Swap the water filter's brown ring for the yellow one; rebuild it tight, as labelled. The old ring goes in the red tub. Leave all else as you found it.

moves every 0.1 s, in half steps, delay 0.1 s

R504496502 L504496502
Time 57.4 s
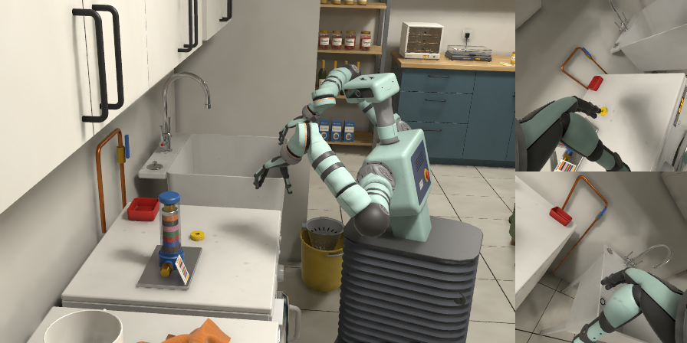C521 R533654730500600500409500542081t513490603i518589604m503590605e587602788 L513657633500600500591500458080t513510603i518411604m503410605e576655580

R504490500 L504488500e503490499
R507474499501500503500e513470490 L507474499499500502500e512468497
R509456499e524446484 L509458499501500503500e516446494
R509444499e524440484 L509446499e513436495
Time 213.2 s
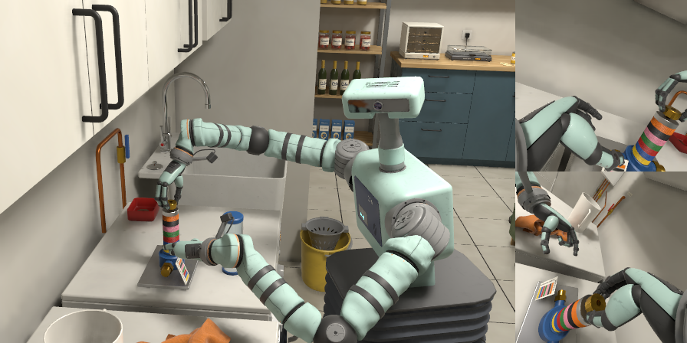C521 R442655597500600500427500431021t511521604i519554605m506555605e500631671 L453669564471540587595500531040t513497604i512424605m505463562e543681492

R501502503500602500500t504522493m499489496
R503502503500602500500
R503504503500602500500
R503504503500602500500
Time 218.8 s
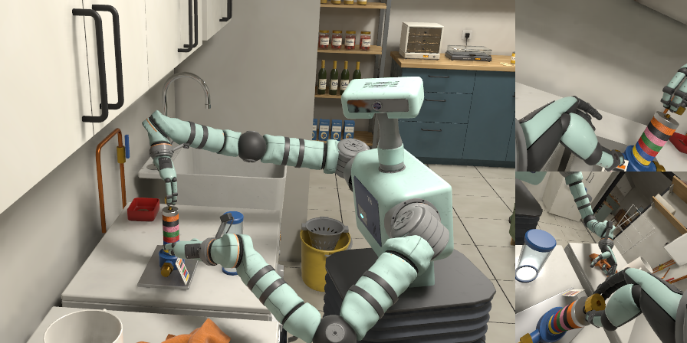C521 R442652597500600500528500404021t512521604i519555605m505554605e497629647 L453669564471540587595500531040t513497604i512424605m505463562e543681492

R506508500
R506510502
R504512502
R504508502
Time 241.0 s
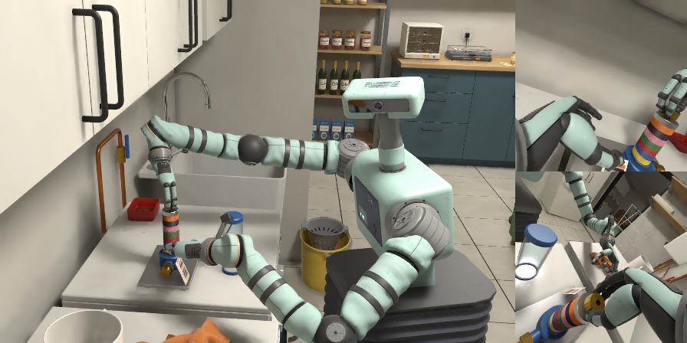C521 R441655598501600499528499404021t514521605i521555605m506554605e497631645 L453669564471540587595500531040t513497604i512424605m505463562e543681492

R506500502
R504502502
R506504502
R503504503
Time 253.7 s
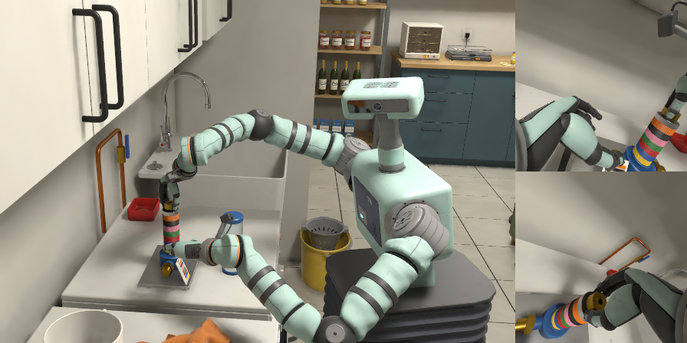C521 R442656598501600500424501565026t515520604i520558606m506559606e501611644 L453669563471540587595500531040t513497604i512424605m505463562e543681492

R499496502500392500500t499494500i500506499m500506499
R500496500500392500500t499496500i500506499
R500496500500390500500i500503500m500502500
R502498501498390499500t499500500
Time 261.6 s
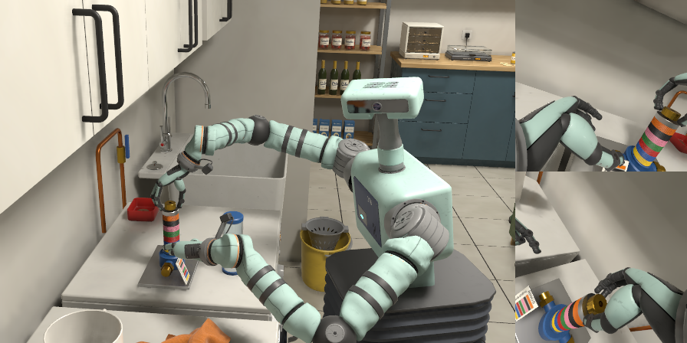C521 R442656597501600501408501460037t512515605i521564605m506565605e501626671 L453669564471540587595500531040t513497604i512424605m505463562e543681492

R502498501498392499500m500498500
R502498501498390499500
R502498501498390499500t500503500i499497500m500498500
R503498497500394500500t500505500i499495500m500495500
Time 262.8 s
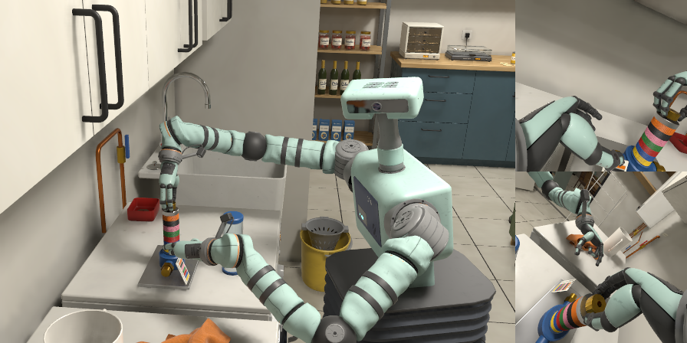C521 R442656597500600501463501407025t512517605i520554606m506555606e499633669 L453669564471540587595500531040t513497604i512424605m505463562e543681492

R501498503500608500500t501517496i499493497m499492496
R501496503500608500500
R503496503499608502500t501515496i499491497m499490496
R503496503499608502500
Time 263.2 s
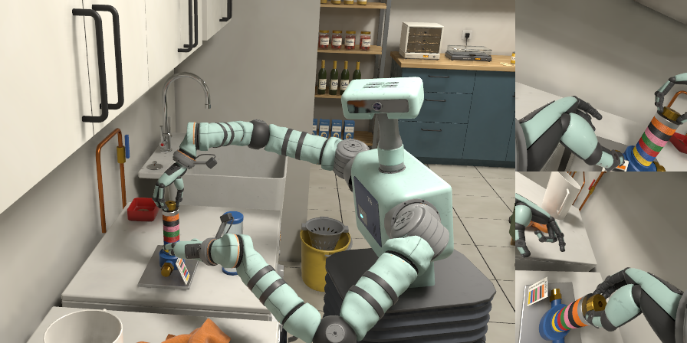C521 R442657597502600501407502463021t513521604i520554605m505556605e501623669 L453669564471540587595500531040t513497604i512424605m505463562e543681492

R503496503499610502500
R505496504502610501500i498492498
R505496504502608501500
R507496505502608501500
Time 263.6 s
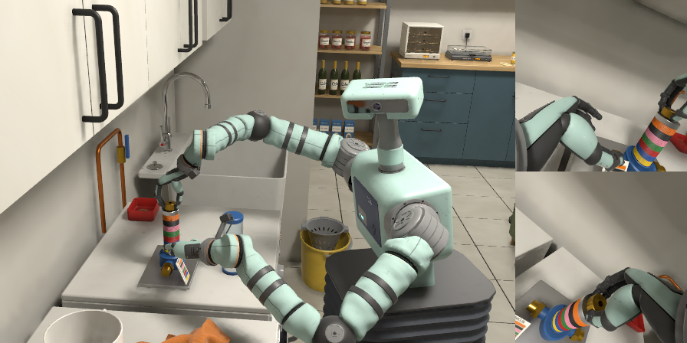C521 R441657598501600499406501534021t513521604i520554605m505556605e500615657 L453669564471540587595500531040t513497604i512424605m505463562e543681492

R507496505502602501500t499512497i499493498m500492497
R507496503502568501500t499504499i500497499m500497499
R507496503502524501500t499500500i500501500m500501500
R507496503502466501500t500499500m500501500
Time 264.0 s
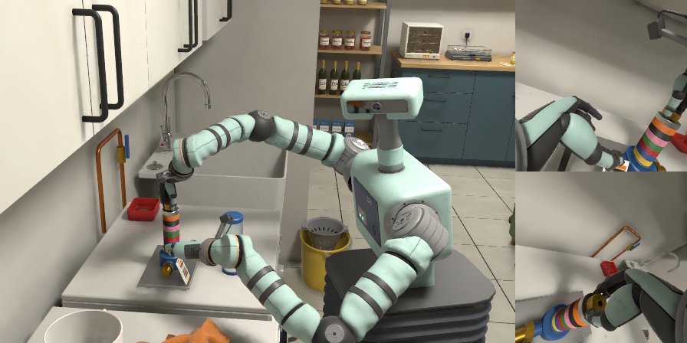C521 R441657598500600499449501586022t514521604i520554605m505556605e502610637 L453669563471540587595500531040t513497604i512424605m505463562e543681492

R506496502500418500500t500498500i500501500m500501500
R504496502498394499500t500497500i500502500m500502500
R501496503500390500500t499495500i500505500m500506500
R500498500499392502500t499496500i499506499m500506499
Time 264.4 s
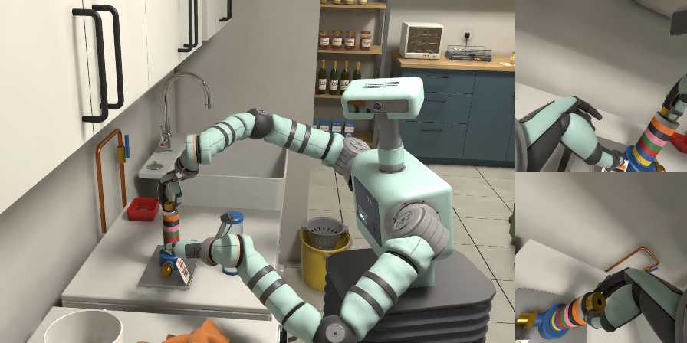C521 R442656598501600500409501542028t514518604i521559606m505559606e500615657 L453669564471540587595500531040t513497604i512424605m505463562e543681492

R501498498500392500500t499498500
R503496499500390500500m500501500
R502496501498392499500i500500501
R502498501498392499500
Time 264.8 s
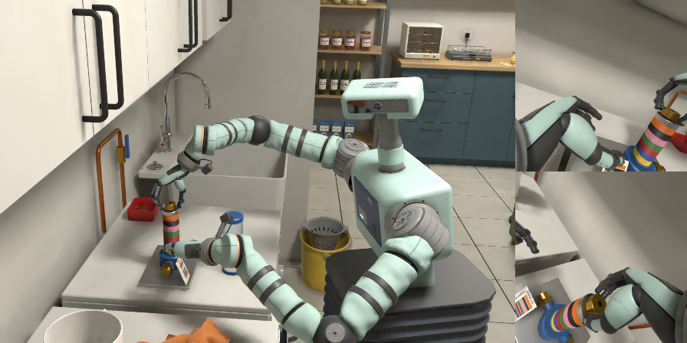C521 R442656598500600501408501462036t513515604i520564605m505564605e501626671 L453669564471540587595500531040t513497604i512424605m505463562e543681492

R502500501498392499500i500499500
R503500499501392498500
R503498499500390500500t500502500i500497500m501498500
R505498498500392500500t500505500i500495500m501495500
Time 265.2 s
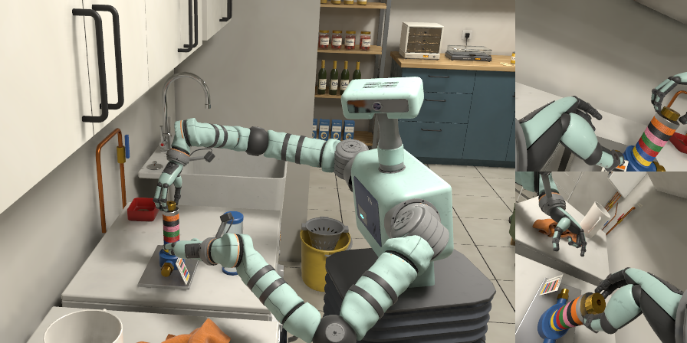C521 R442656598500600501465501406035t513515604i520563605m505563605e498634665 L453669564471541587595500531040t513497604i512424605m505463562e543681492

R505498498500398500500
R505498498500432500500t500504500i500495500m500495500
R507498499502480501500t500501500i500495500m500495500
R506496502504536502500t500499500i500495500m500495500
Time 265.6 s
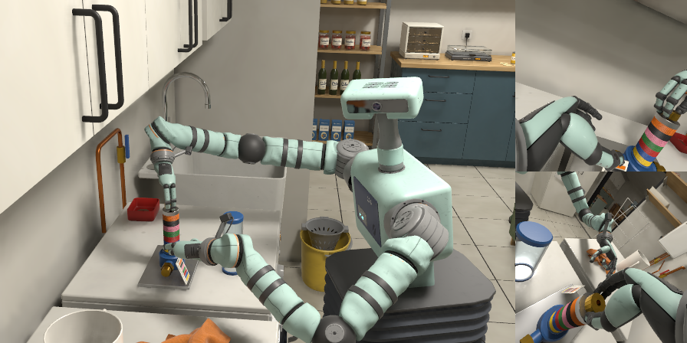C521 R442656597501600499524499403027t513518604i520557605m506557605e496632651 L453669564471540587595500531040t513497604i512424605m505463562e543681492

R503496503502582501500i500495500m500495500
R503496503499602502500i500499500m500497500
R503496503499608502500t501507499i499498499m499498499e518482575
R501496503500608500500t501513498i499495498m499494497
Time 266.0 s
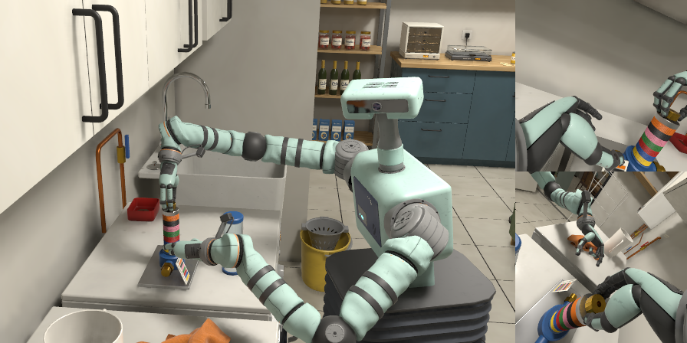C521 R442656597500600501475501403025t513517604i520554606m506555606e498634665 L453669564471540587595500531040t513497604i512424605m505463562e543681492

R501498503500608500500t501517496i499492497m499491496
R501496503499608502500
R503496503499608502500t501515496i499491498m500490496
R502496505499610502500
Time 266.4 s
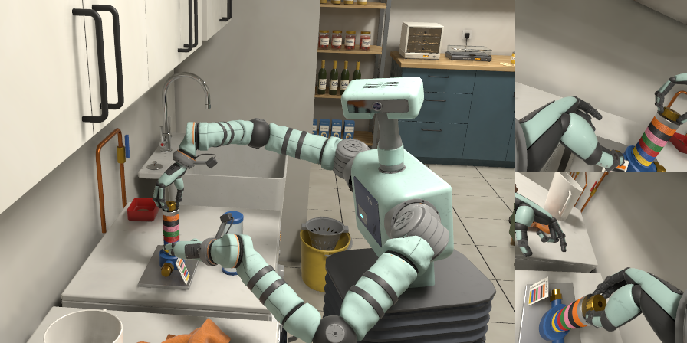C521 R442657597501600500408501461021t513521604i520553605m505556606e501622669 L453669564471540587595500531040t513497604i512424605m505463562e543681492

R503496503501610503500
R505496504502608501500i498491497m499489496
R505498504502608501500
R507498505502610501500
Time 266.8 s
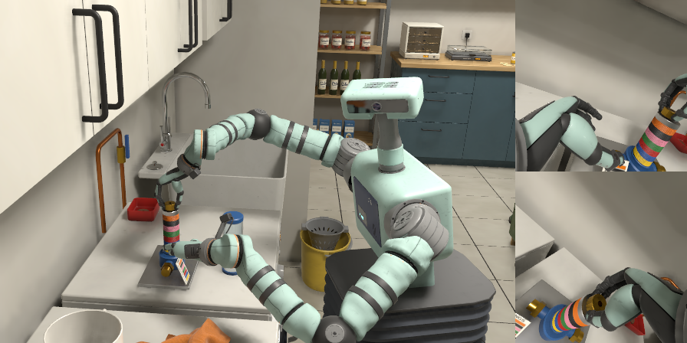C521 R441657598501600499409502541021t513521604i521553605m506556606e501612652 L453669564471540587595500531040t513497604i512424605m505463562e543681492

R507496505502606501500
R507496503502570501500
R508496501501528503500
hold
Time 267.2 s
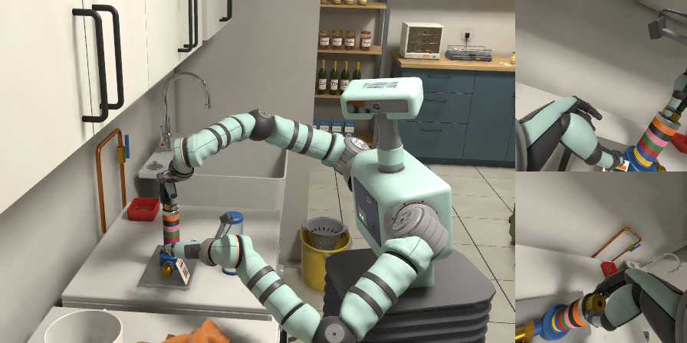C521 R441657598500600500449501586021t514521604i521553605m506555606e502609636 L453670563471540587595500531040t513497604i512424605m505463562e543681492

hold
R506496502
hold
hold
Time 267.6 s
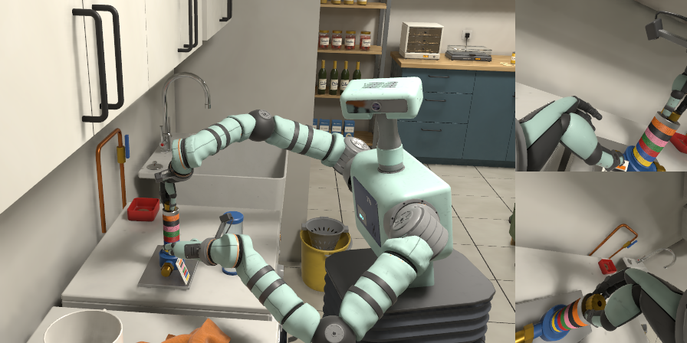C521 R441657598500600500450500587021t514521604i521553605m505555605e502609636 L453669564471540587595500531040t513497604i512424605m505463562e543681492

Rt498514496
Rm500491497
R506496500500502500500t499507499i499496499m500496499
R506496500500504500500t501500500i500501500m499500500
R506498500500474500500t500499500m500501500
R506498502500428500500t500498500i500501500m500501500
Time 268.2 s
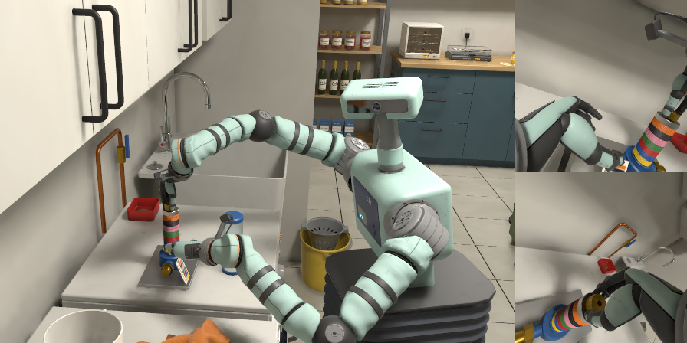C521 R442656598500600500449500586023t515520604i521555606m505557606e503609635 L453669564471540587595500531040t513497604i512424605m505463562e543681492

R503498503500400500500t500497500i500501500m500502500
R501498503500392500500t500496500i500502500m500503500
R500498500500390500500t499495500i499507499m500507499
R501496498500390500500t499498500i499507499m500508499
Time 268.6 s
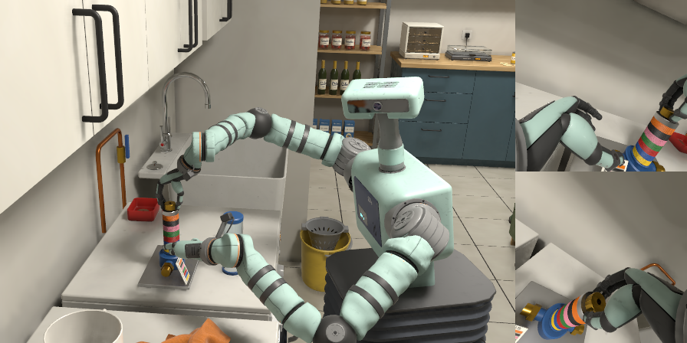C521 R442657598501600500404501529029t515517604i521559606m505559606e500613655 L453669564471541587595500531040t513497604i512424605m505463562e543681492

R500496500498392499500t498499500i499505499
R502496501498392499500i499501500m500501500
R502496501497392501500i500499500m500498500
R502498501497392501500
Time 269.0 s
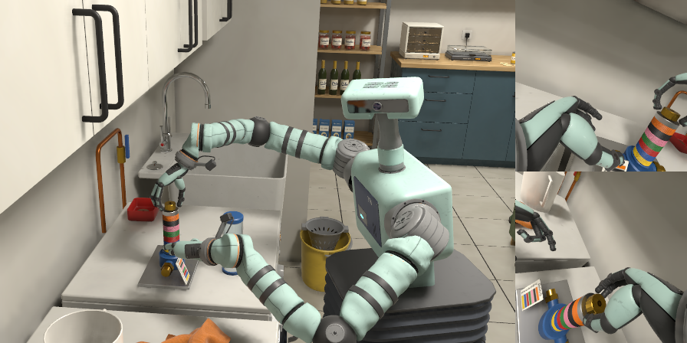C521 R442656598501600501414501449037t513515604i520564605m505565605e501624671 L453669564471541587595500531040t513497604i512424605m505463562e543681492

R502498501500392500500
R503500499500390500500
R503500497500392500500t500505500i500495500m500496500
R503498497500394500500
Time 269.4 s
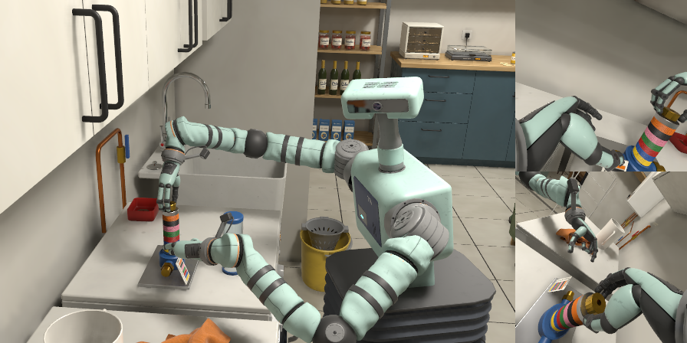C521 R442657598500600501479501402036t513515604i520563605m505563605e499633667 L453669564471541587595500531040t513497604i512424605m505463562e543681492

R505496498500420500500m500496500
Rt500504500i500496500m500496500
R506496500502518501500t500499500i500496500m500496500
R503496503502568501500i500496500m500496500
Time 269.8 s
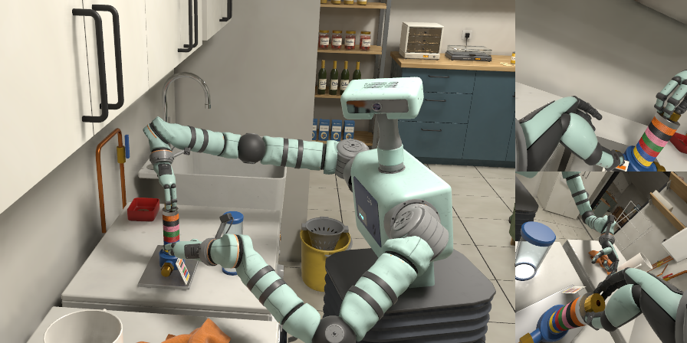C521 R442656597501600500522500402027t513518605i520558605m505558605e496632650 L453669563471540587595500531040t513497604i512424605m505463562e543681492

R503496503502598501500i500496500m500496500
R503496503499608502500i500496500m500496500
R502496501499608502500t500503500i499499500m500499500
R501498503499608502500t501507499i499498499m500497499
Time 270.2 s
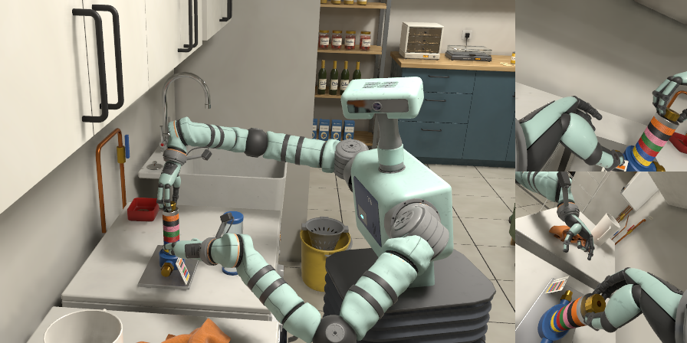C521 R442656597500600501452501412025t513518604i521555606m505556606e499633668 L453669564471540587595500531040t513497604i512424605m505463562e543681492

R501498503500608500500t501511498i499496499m500495498
R501498503500608500500
R501496503499608502500t501510498i499494499m499493498
R503496503499608502500i499494498
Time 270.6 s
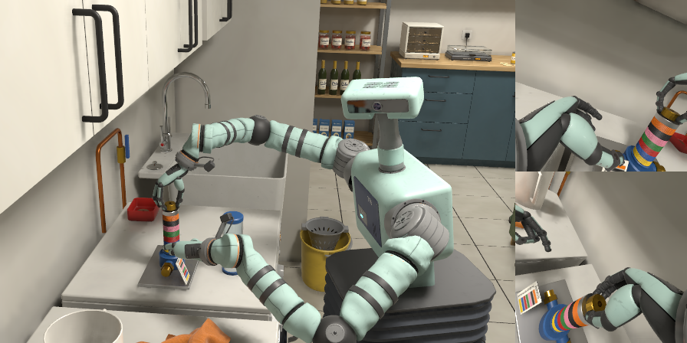C521 R442657598501600500401501485022t513520604i520554605m506556605e501620667 L453669564471540587595500531040t513497604i512424605m505463562e543681492

R503496503502608501500t500510498
R505498504502608501500m500493497
R505498504502608501500
R507498505503608499500
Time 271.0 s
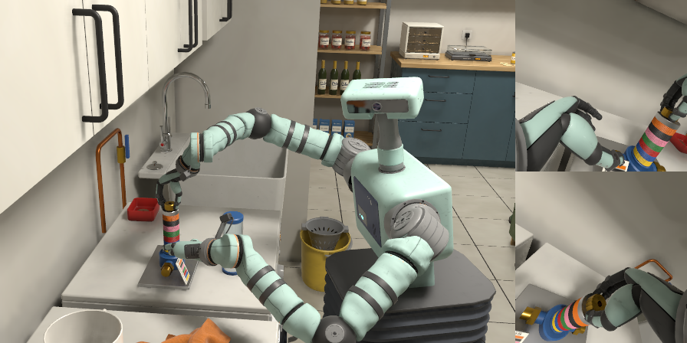C521 R441657598501600499416501554022t513521604i520554605m505556605e500613654 L453669563471540587595500531040t513497604i512424605m505463562e543681492

R507496503502584501500t500505499i499497499m500497499
R506496500502544501500t499500500i499500500m500500501
R506496502500490500500t500499500i500501500m500501500
R505498504500434500500t500498500i500501500m500501500
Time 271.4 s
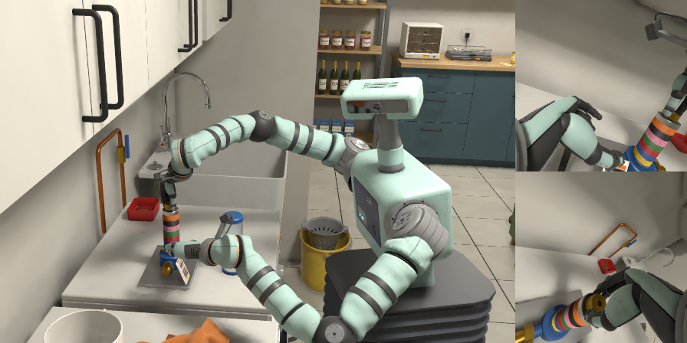C521 R441656598500600500450500587024t513520604i520556605m505557606e502610635 L453669563471540587595500531040t513497604i512424605m505463562e543681492

R503498503500400500500t500498500i500502500m500502500
R502496501500392500500t500497500i500502500m500503500
R500496500500390500500t499495500i500506500m500507500
R500496500500390500500t499498500i500507500m500505500e500548587
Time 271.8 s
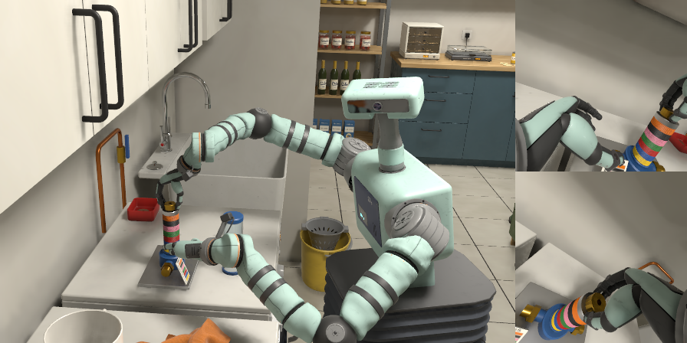C521 R442657598501600500402500521031t513516604i520560605m505561605e500616660 L453669564471541587595500531040t513497604i512424605m505463562e543681492

R502496501500390500500i500505500m500503500
R503496499498390499500i500501500
R502496501498392499500
R502498501498392499500
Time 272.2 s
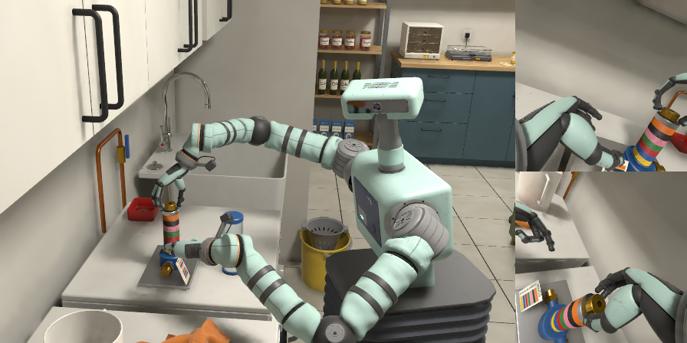C521 R442656598500600501418501442036t513516604i520564605m505564605e501626672 L453669564471541587595500531040t513497604i512424605m505463562e543681492

R502500501498392499500
R503500499500390500500
R503498499500392500500t500505500i500494500m500495500
R503498497500394500500
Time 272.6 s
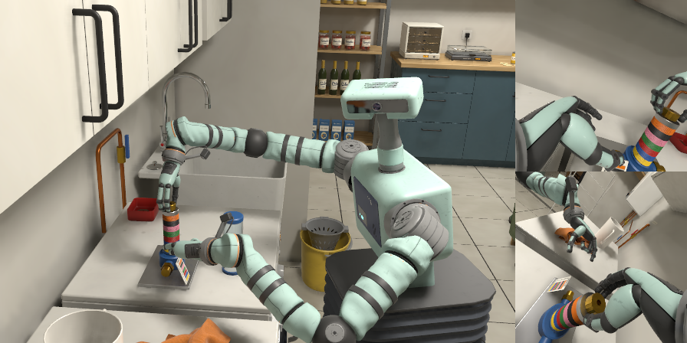C521 R442657598500600501477501403035t513516604i520563605m505563605e499633668 L453669564471541587595500531040t513497604i512424605m505463562e543681492

R505498498500416500500t500505500i500494500m500495500
R507496499500460500500t500499500i500494500m500494500
R506496500502512501500i500494500m500495500
R503496503502566501500i500494500m500494500
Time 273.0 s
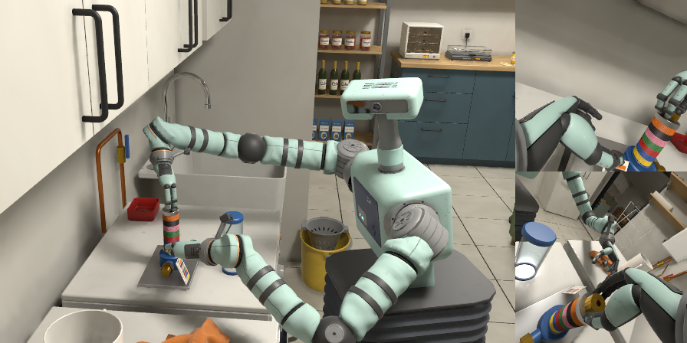C521 R442656597500600500519500402025t512517605i521555606m505555606e497632653 L453669563471540587595500531040t513497604i512424605m505463562e543681492

R502496505502598501500i499499500m500494500
R503496503499606502500t501504499i499497499m500499499
R501498503499608502500t501507499i499495499m500496498
R500498504499608502500t501511498i499493498m499494497
